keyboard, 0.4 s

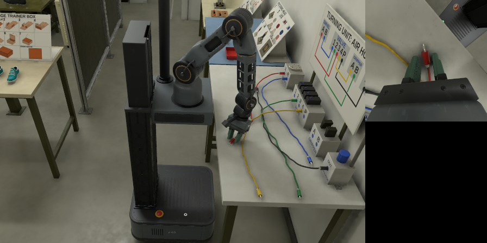R 263 973 1079, -17 96 -22, -78 0 62, 28. Base. Camera 1843, 2 63 77, 100 -3 0

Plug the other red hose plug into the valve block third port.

> f1 x28
